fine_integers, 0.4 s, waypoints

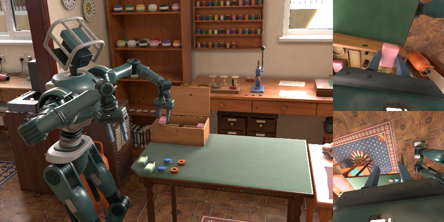R 377 -323 1132, 18 1 -98, -98 0 -18, 49. L 352 364 941, -8 0 -100, -100 2 8, 39. Base. Camera 959 -1574 1740, -27 90 -35, 96 27 -5
37664,-32292,113175,-21271,21178,-1804,4950,35229,36376,94111,21613,-21963,-847,3948,0,0,0

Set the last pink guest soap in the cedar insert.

37685,-32295,113164,-21287,21201,-1741,4950,31987,41973,91991,21605,-21834,-1180,3494,-16,55,1
